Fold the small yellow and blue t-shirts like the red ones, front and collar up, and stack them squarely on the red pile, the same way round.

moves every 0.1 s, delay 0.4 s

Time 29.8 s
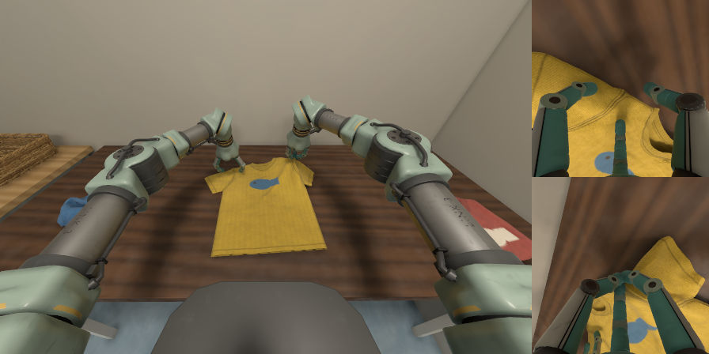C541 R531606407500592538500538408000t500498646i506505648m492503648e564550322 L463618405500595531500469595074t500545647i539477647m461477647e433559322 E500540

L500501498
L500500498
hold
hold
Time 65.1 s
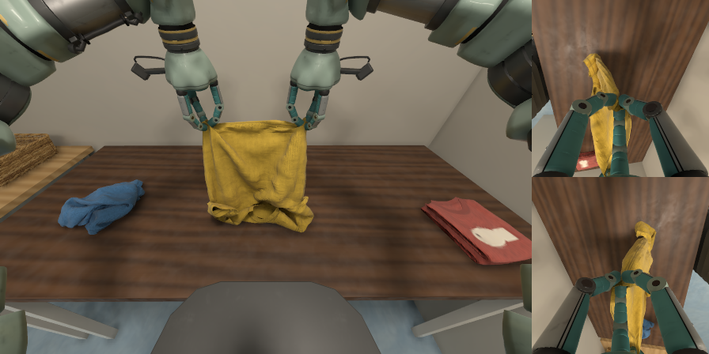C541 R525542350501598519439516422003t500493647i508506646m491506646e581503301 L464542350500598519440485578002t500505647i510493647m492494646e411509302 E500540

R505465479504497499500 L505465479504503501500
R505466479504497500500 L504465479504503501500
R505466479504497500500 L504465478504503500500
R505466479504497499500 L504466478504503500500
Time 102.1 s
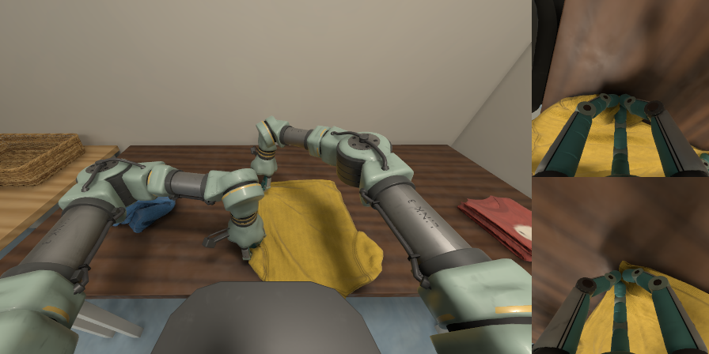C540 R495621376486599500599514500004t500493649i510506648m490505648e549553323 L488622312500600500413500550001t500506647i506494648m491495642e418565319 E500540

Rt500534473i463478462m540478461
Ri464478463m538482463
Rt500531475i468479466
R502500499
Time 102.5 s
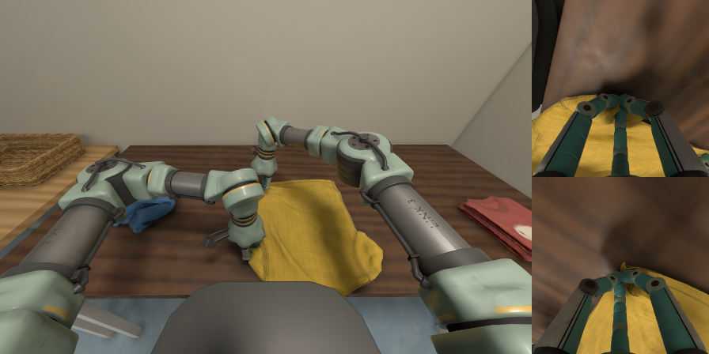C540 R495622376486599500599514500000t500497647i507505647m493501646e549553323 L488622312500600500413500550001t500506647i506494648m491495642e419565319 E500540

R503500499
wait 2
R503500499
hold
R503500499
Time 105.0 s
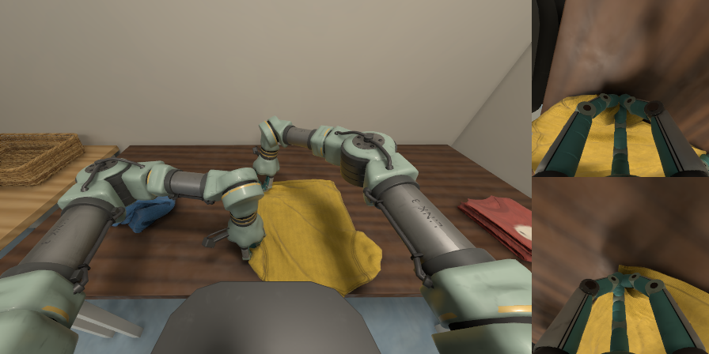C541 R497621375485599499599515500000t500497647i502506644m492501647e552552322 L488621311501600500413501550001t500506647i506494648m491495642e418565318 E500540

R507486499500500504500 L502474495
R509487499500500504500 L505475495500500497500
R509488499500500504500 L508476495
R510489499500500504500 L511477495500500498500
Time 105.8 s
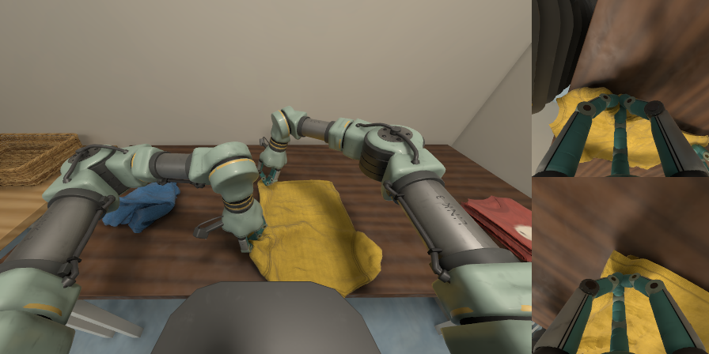C541 R501613375476597500597524500000t500497647i502506644m492501647e561549322 L489605309506600500414505550001t500506647i506494648m491495642e417557318 E500540

R504495499 L506491497500500499500
R502497499500500501500 L504494498
R501498498t500525481i475481475m534485471
Rt500519486i481485482m527489479
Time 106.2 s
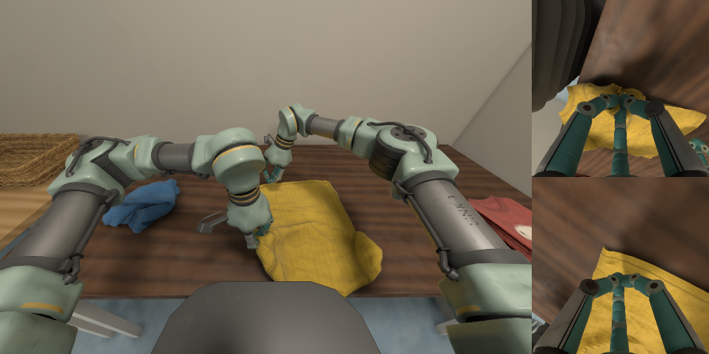C541 R504610375472596500596528500000t500497647i502506644m492501647e566548321 L494599307509600500414508550001t500506647i506494648m491495642e422553320 E500540

Rt500513491i488489490m520493487
Rt500507495i495494496m512498494
Rt500502498i501498500m505502498
Rt500502498i501499500m505502498
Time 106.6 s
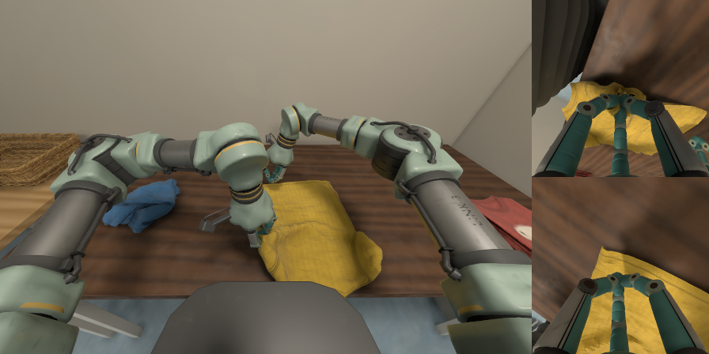C541 R505610375471596500596529500000t500496646i502506644m492501647e567548321 L495598307509600500414508550001t500506647i506494648m491495642e423553320 E500540

Rt500502498m505502498
R498499498500501499500t500494500i505503501m498505500
R496500498500503499500t500480501i517509502m486512501
R493500498500504498500t500473500i523513501m478515500 L500500500
R491501498499505497500t500477499i520510500m480512500
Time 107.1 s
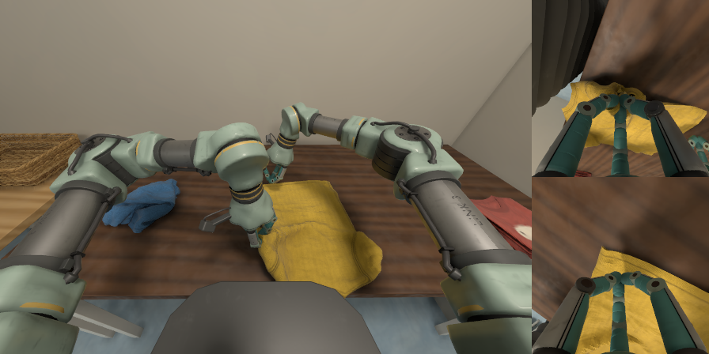C541 R505610375471596500596529500000t500494646i506506646m491503647e567548321 L495598307509600500414508550001t500506647i506494648m491495642e423553320 E500540

R490501497499506496500t500488500 L500501500
R489502497499508495500t500496500i505502500m495502500
R489502497499508495500i501500500m499500500 L500501500
R490502497499508495500t500501500 L500501500
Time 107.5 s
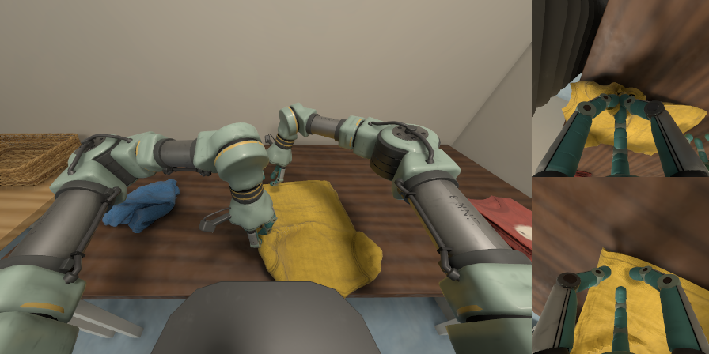C541 R503610375473596501596527496046t500468646i525517647m474516647e565548322 L495598307509600500414508550001t500506647i506494648m491495642e423553320 E500540

R490502497498508496500m501499500 L500501500
R491502497498508496500i500499500 L500501500
R491503497498507495500
R492503497499507495500t500501500m501499500 L500501500
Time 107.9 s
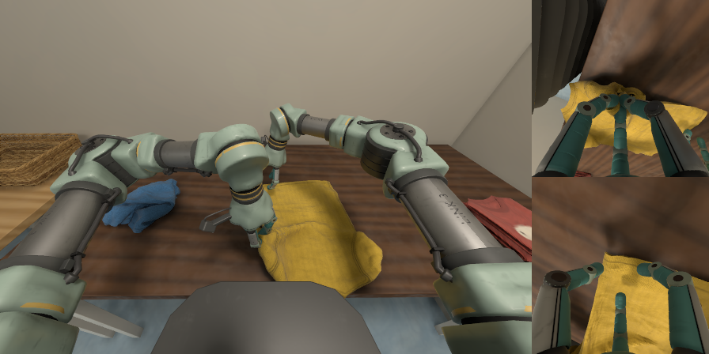C541 R499611375479598501597521487055t500465646i530518647m469518647e559547322 L495599308509600500414508550001t500506647i506494648m491495642e423553320 E500540

R492503497499507495500
R494503498499508496500 L500501500
R495503498499508496500 L501501501
R496504498499508495500 L501501501
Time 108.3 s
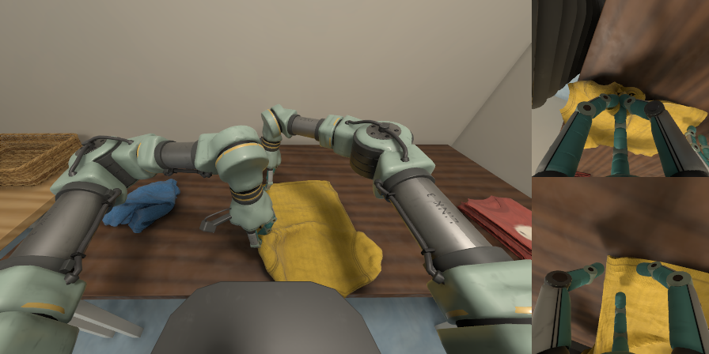C541 R496613374484599500596515477054t500465646i530518647m470518647e553547322 L495599308509600500414508550001t500506647i506494648m491495642e422554320 E500540

R495506497499508495500 L501502501
R495509497499508496500 L500503501
R495511497499508496500 L500504502
R496513497500508496500 L500504503
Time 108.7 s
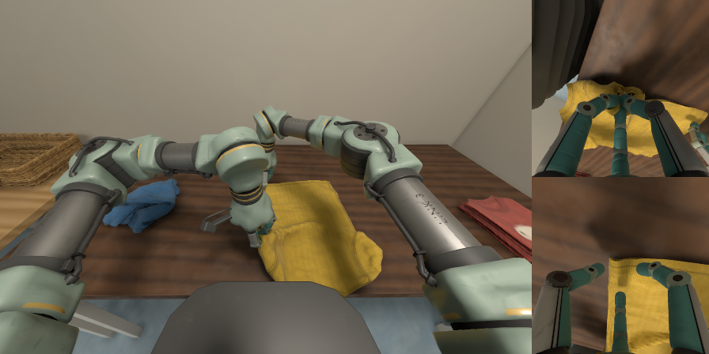C541 R494614374489599500595511469053t500466646i530517647m470517647e549547322 L495600309509600500414508550001t500506647i506494648m491495642e422554320 E500540

R496513497500507496500 L501504503
R498512497500506497500 L501504502
R499509498500505498500 L501503501
R500506498
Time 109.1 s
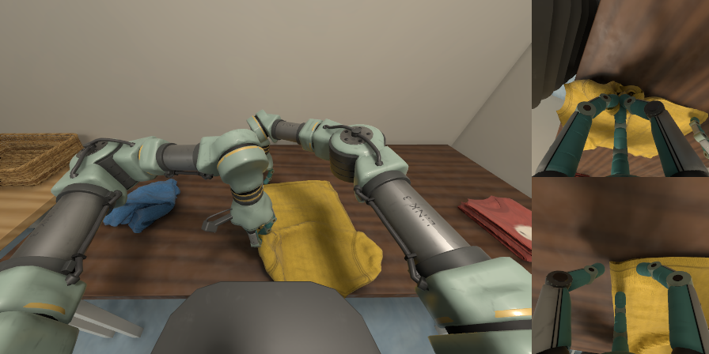C541 R492618374495600500591505459053t500466646i530517647m470517647e543549322 L495602310509600500414508550001t500506647i506494648m491495642e422555320 E500540

R501503499500502499500 L500500500
hold
hold
hold
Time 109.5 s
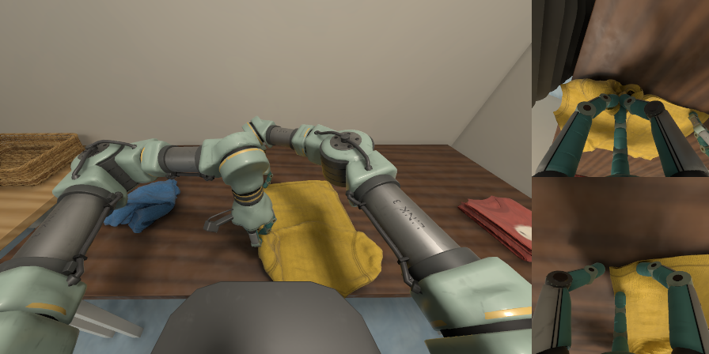C541 R492622374498600500588502453053t500466646i530517646m470517647e540551321 L495603311509600500414508550001t500506647i506494648m491495642e422556320 E500540

Ri499500501
Rm501500500
L501499499
hold
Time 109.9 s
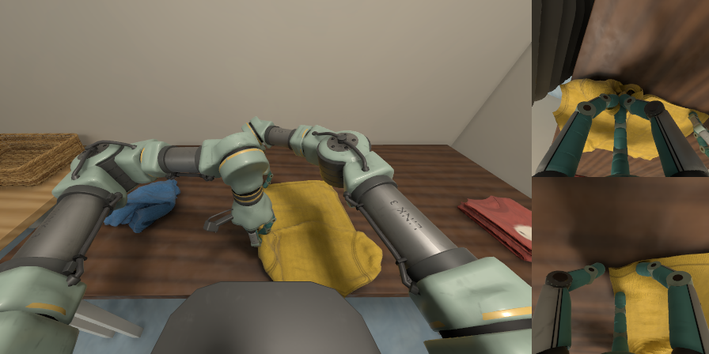C541 R492622374499600500588501453052t500466646i530517646m470517647e539552321 L495603311509600500414508550001t500506647i506494648m491495642e422556320 E500540

Ri500501501 L501499500
L501499500
hold
Ri501501501
L501499499
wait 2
Rt500504500i496498500m505498500
R501502497
Rt500504500i496498500m504497500
Rt500504500i496498500m504497500
Rt500504500i496498500m504498500
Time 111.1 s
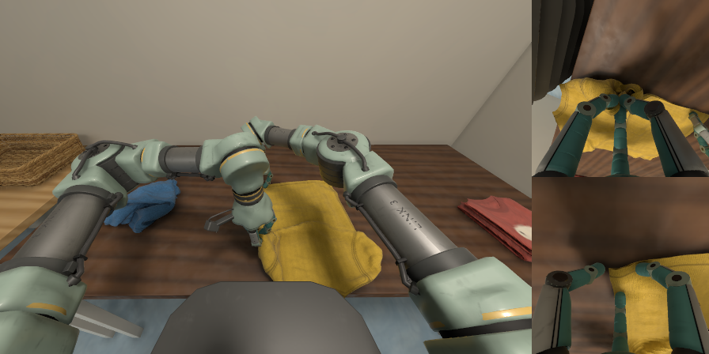C541 R492622374499600500588501453050t500467646i529516647m471517647e539552321 L495603311509600500414508550001t500506647i506494648m491495642e422556320 E500540

Rt500504500i496498500m504498500
Rt500504500i497498500m504498500
Rt500504500i497498500m504498500
Rt500504500
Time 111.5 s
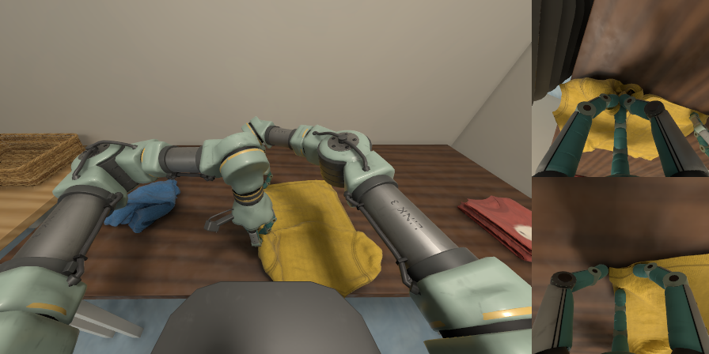C541 R492622374499600500588501453039t500473646i524514646m476514646e539551321 L495603311509600500414508550001t500506647i506494648m491495642e422556320 E500540

Rt500504501i497499501m503498501
Rt500504500i497499501m503498500
Rt500505500i497498501m503498501
Rt500506499i497498500m504498500
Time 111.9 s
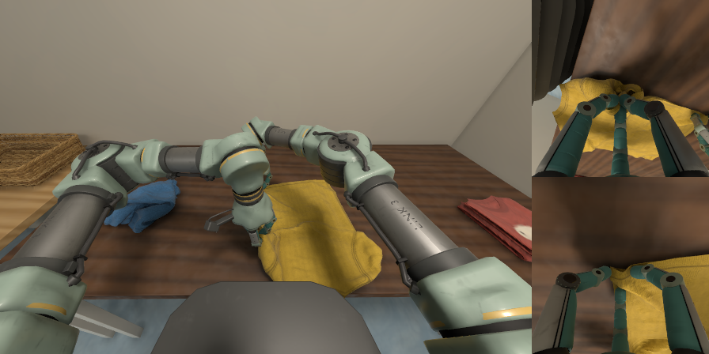C541 R492622374499600500588501453030t500478646i521512646m480511646e539552321 L495603311509600500414508550001t500506647i506494648m491495642e422556320 E500540

Rt500505500i496498500m504498500
Rt500505500i497498500m504498500
Rt500504500i497498500m504498500
Rt500505500i497498501
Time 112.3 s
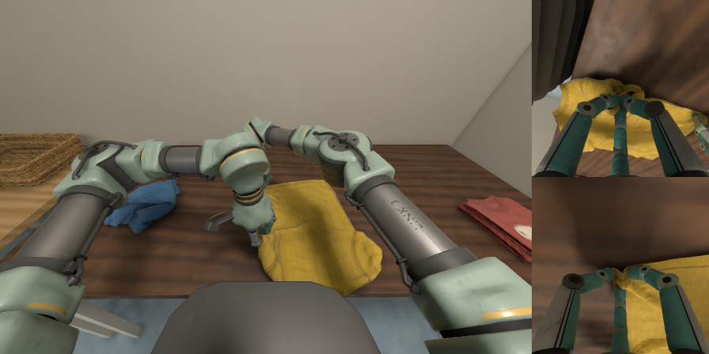C541 R492622374499600500588501453021t500484646i518510646m484509647e539552322 L495603311509600500414508550001t500506647i506494648m491495642e422556320 E500540

Rt500505500i497498501m503498501
Rt500505500i497498501m503498501
Rt500506500i496497500m504497500
Rt500506500i495497500m505497500
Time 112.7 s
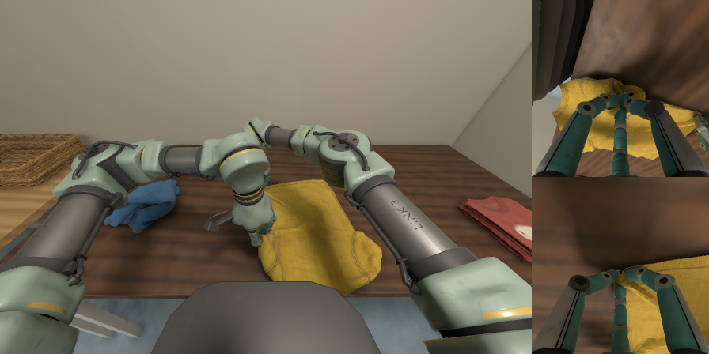C541 R492622374499600500588501453012t500489647i514508646m488507646e539552321 L495603311509600500414508550001t500506647i506494648m491495642e422556320 E500540

Rt500507499i499499500m505497500
Rt500510495i491494495m510494495
Rt500523486i475485483m525485482
Rt500533476i464478469m536478466
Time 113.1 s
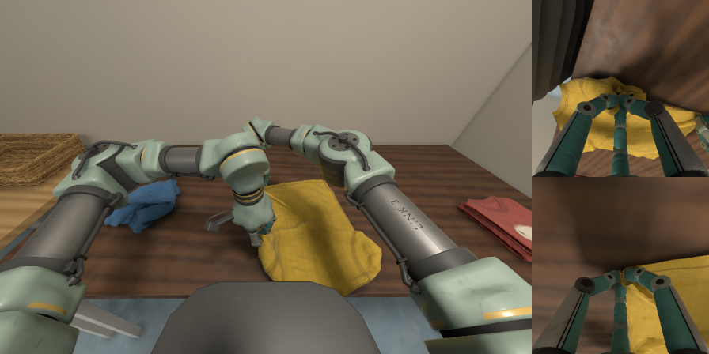C541 R492622374499600500588501453007t500492648i512508648m490506648e539551322 L495603311509600500414508550001t500506647i506494648m491495642e422556320 E500540

R501503498t500535473i462477464m539476461
hold
hold
R502503497
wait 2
R502503496
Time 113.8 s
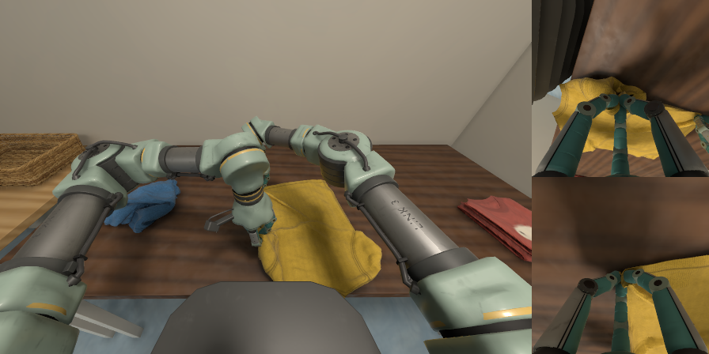C541 R492622374499600500588501453003t500494648i510507647m492506647e539551322 L495603311509600500414508550001t500506647i506494648m491495642e422556320 E500540

hold
R503502496
hold
hold
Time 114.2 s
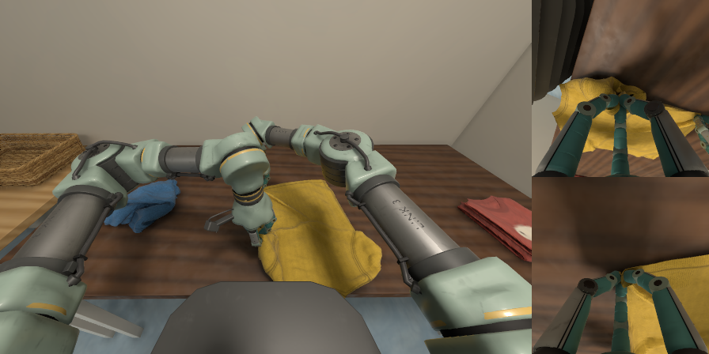C541 R492622373498600500588501453003t500494648i510507647m492506647e540551322 L495603311509600500414508550001t500506647i506494648m491495642e422556320 E500540

R502502496
hold
R502502496
R502503496
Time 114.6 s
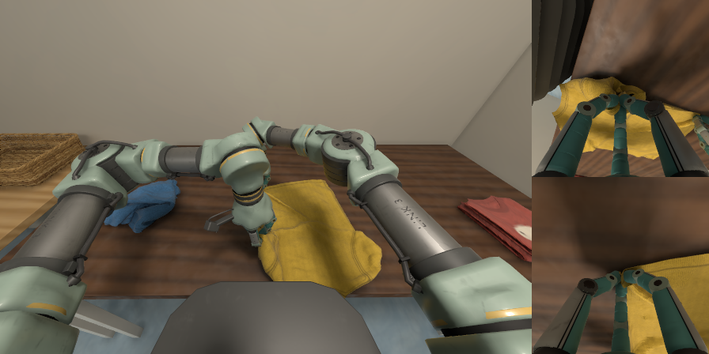C541 R492622373498600500588501453003t500494648i510507647m492506647e541551322 L495603311509600500414508550001t500506647i506494648m491495642e422556320 E500540

hold
R502502496
hold
R503503496
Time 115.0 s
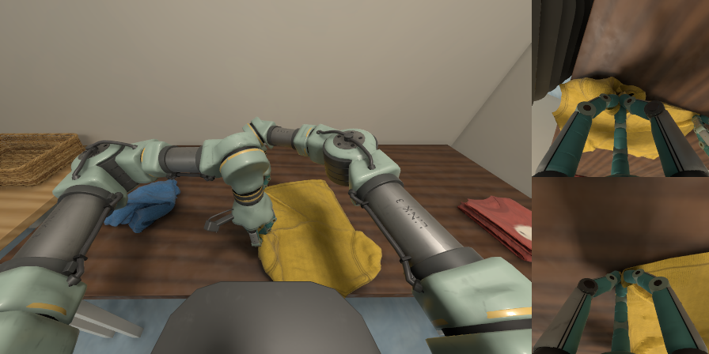C541 R493622372498600500588502453003t500494648i510507647m492506647e542551322 L495603311509600500414508550001t500506647i506494648m491495642e422556320 E500540

hold
hold
hold
R502501499500500501500 L502498499
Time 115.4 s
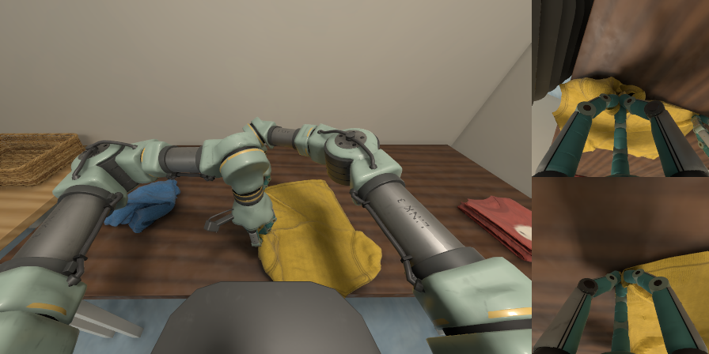C541 R493622372498600500588502453003t500494648i510507647m492506647e543551322 L495603311509600500414508550001t500506647i506494648m491495642e422556320 E500540

R502499501500500502500 L503496499500500499500
R503497504501500504500 L505494498500500498500
R505494507502500505500 L507492498
R506492508502500506500 L509491497500500498500
R507490508502500506500 L511491497500500498500
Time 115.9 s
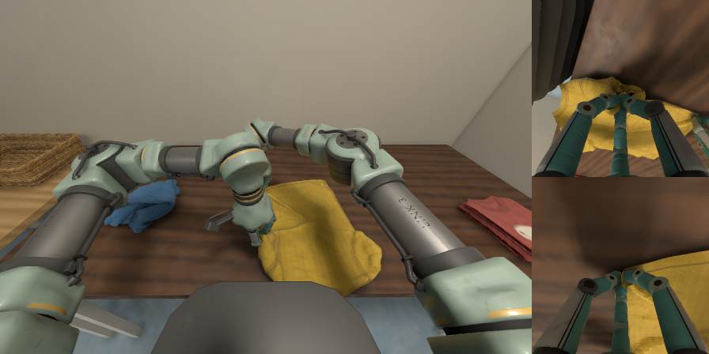C541 R493622372498600500588502453003t500494648i510507647m492506647e544551322 L495603311509600500414508550001t500506647i506494648m491495642e422556320 E500540

R508490508502500507500 L512491497500500497500
R508490507502500507500 L513492497500500496500
R509491507502500508500 L514493497500500496500
R509492506502500508500 L514494497500500495500
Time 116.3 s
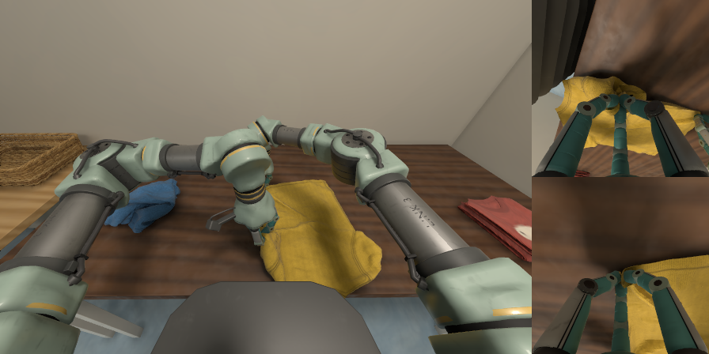C541 R494620374492600502588508453003t500494648i510507647m492506647e547550322 L498601310512599500414510550001t500506647i506494648m491495642e424555320 E500540

R510493505502500508500 L514494497500500495500
R510494504502500507500 L514494497500500495500
R511494504502500507500 L514495497500500495500
R511495503502500506500 L514495498500500495500
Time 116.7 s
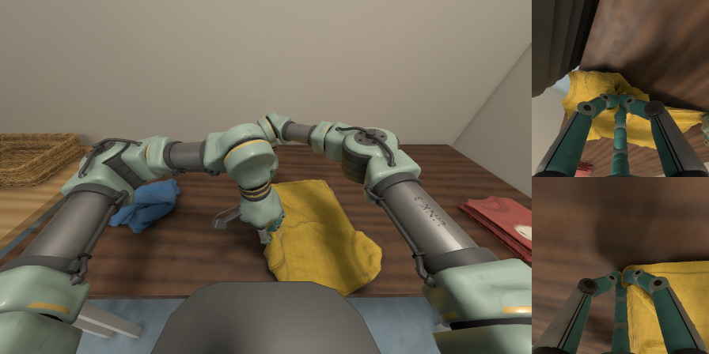C541 R497617378484599504587516453003t500494648i509507647m492506647e554550322 L502599310516599500415514550001t500506647i506494648m491495642e426556321 E500540

R510496503501500506500 L513496498500500496500
R509496502501500505500 L511496498501500497500
R506497501 L508497498501500497500
R505497500501500502500 L506498498
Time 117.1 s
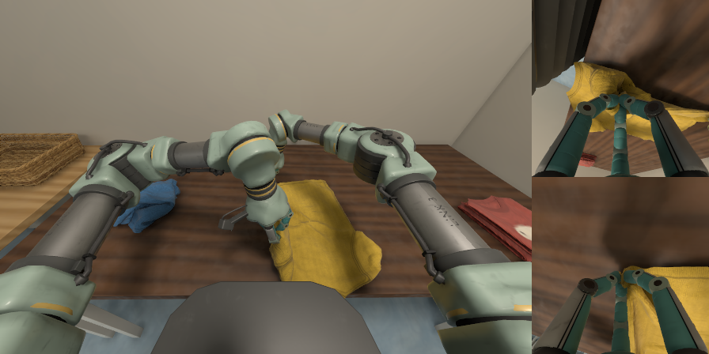C541 R500615380475597506585525453003t500494648i509507647m492506648e561551322 L507597309522598500415519550001t500506647i506494648m491495642e429558321 E500540

hold
hold
hold
hold
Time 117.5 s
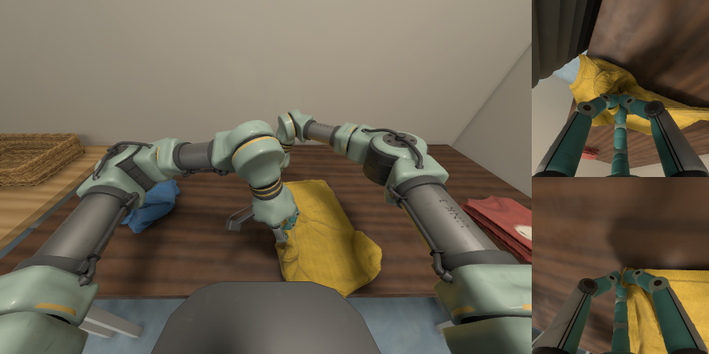C541 R502615381470595507584529454003t500494648i509507647m492507648e565552322 L510596309525597500416522550001t500506647i506494648m491495642e430558321 E500540

hold
R501499499500500501500 L503499498
R502499499500500502500 L507499498500500499500
R504499499500500503500 L511500498500500498500
R505499499500500504500 L514501499
R505499499501500504500 L517503498500501497500
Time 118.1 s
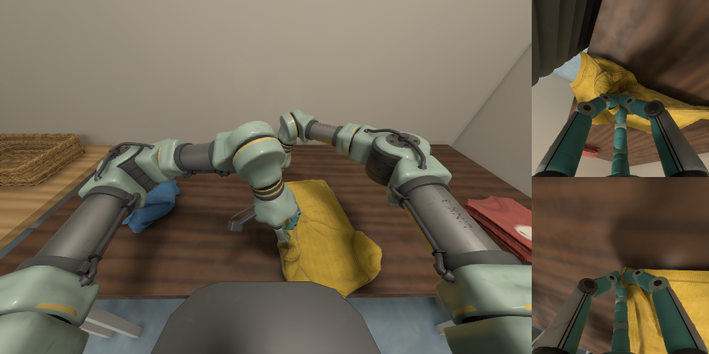C541 R503614381469595507583530454003t500494648i509507647m492507648e565552322 L511596309526597500416522550001t500506647i506494648m491495642e431559321 E500540

R505500499501500505500 L518504498500501497500
R506500499500500505500 L519504498500500496500
R505501499500500506500 L519504498500500496500
R505500500500500506500 L519505498500500496500
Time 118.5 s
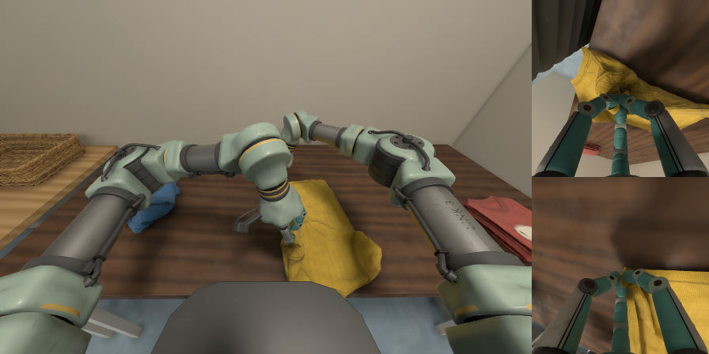C541 R504614381465594507582534454003t500494648i509507647m492507648e568553321 L516597309528596500417524550001t500506647i506494648m491495642e434560322 E500540

R506501500501500506500 L518507498500500496500
R505500499501499506500 L518508498500500496500
R505501499500499506500 L517509498500500496500
R504501499500500505500 L516510498
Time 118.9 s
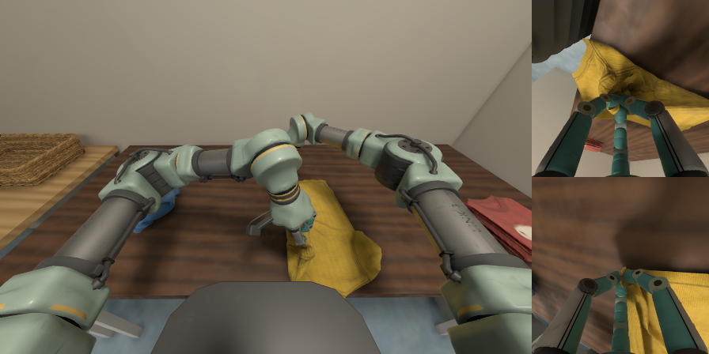C541 R506615381459591507580539454003t500494648i509507647m492507648e573556321 L522599309532595500418528550001t500506647i506494648m491495642e439563322 E500540

R504501499500500505500 L515511498501500497500
R504501499501500506500 L514512497500500497500
R504502499501500506500 L513513497500500496500
R503502499501500506500 L512514498500501496500
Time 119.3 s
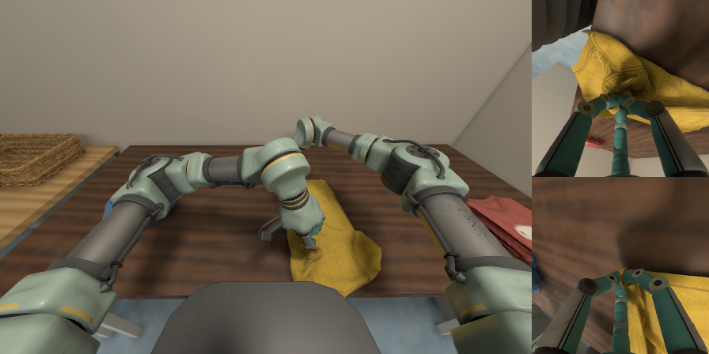C541 R508616381453588506577544454003t500494648i509507646m492507648e576558320 L529602309536593500419531550001t500506647i506494648m491495642e442567322 E500540

R503502499500500506500 L511516498
R503503499500500506500 L510516498500501497500
R503503499500500506500 L508517498500500498500
R503502499501500506500 L507515498
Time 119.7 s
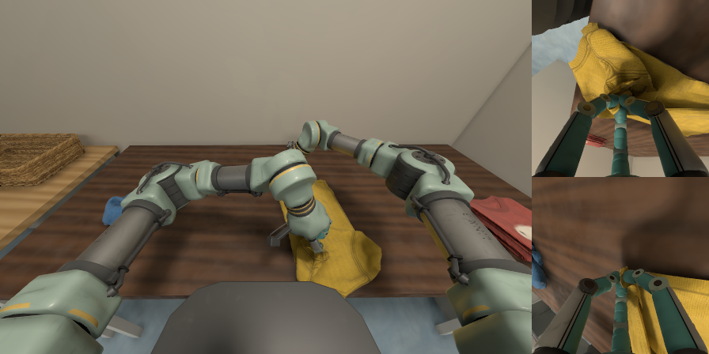C541 R509616381448585507574550455003t500494648i509507646m492507648e580561319 L533607309539592500420534550001t500506647i506494648m491496642e445572321 E500540

R502502499501500505500 L505514498
R501502499501500504500 L503510498500500499500
L501507498
R499500499500500502500 L500504498
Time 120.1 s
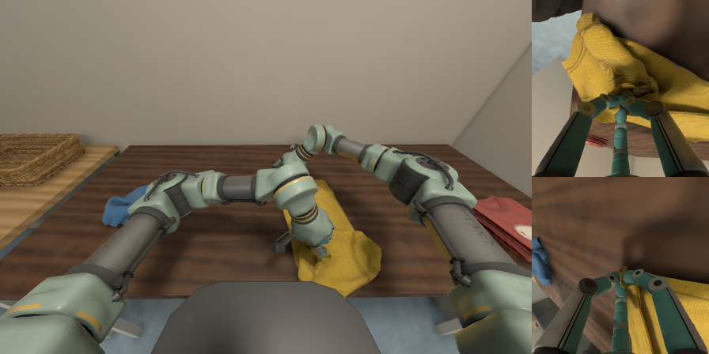C541 R510618381442581507570554454003t500494648i509507646m492507648e583565317 L537613309541591500421536550001t500506647i506494648m491496642e446578320 E500540

hold
hold
hold
hold
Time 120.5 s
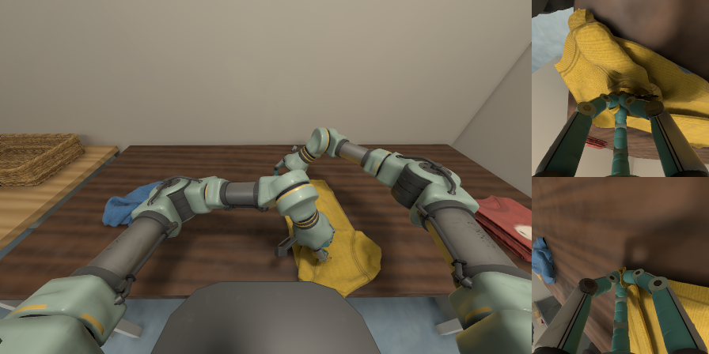C541 R511618381439579507569557455003t500494648i509507646m492507648e584567317 L538616309542591500421537550001t500506647i506494648m491496642e446580320 E500540

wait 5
R498498499500500499500 L498494498
R498498499500500498500 L497490498500501501500
R498497499501500497500 L494484499500501503500
R497497499501500497500 L491481499500501504500
R496497499501500496500 L488479499501500504500
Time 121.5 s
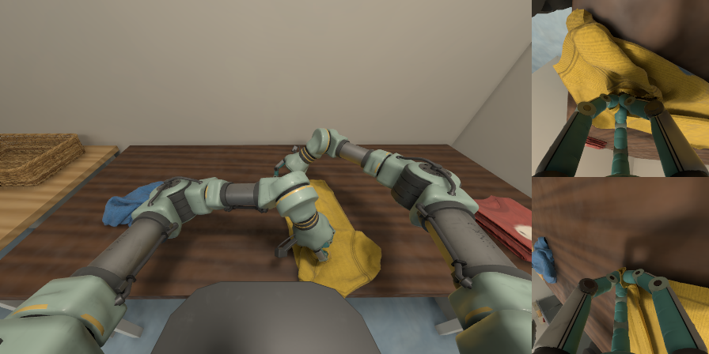C541 R511618381438578507568558455003t500494648i509507646m492507648e584567317 L538617309542591500421537550001t500506647i506494648m491496642e446580320 E500540

R495496499500500496500 L484479499500500505500
R494495499500500495500 L481480500500500506500
R493495498500500494500 L478482501500500507500
R493495498500500493500 L476485501500500507500
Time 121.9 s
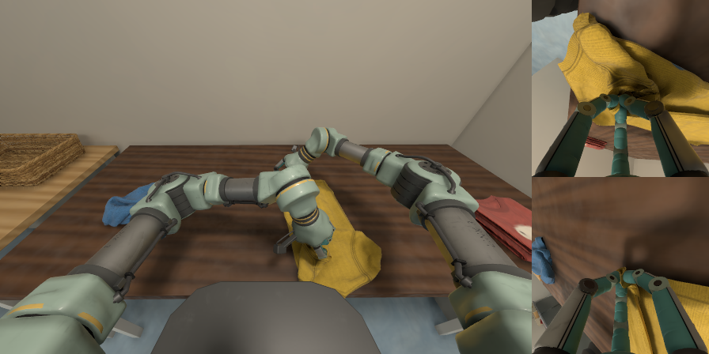C541 R511618381441580507570556455003t500494648i509507646m492507648e583565317 L536612309539592500420534550001t500506647i506494648m491496642e446575321 E500540

R493495498500501493500 L475487500500500506500
R492495498500501493500 L474489500500500506500
R492496498500500494500 L474491500500500506500
R492496498500500494500 L474493501500500507500
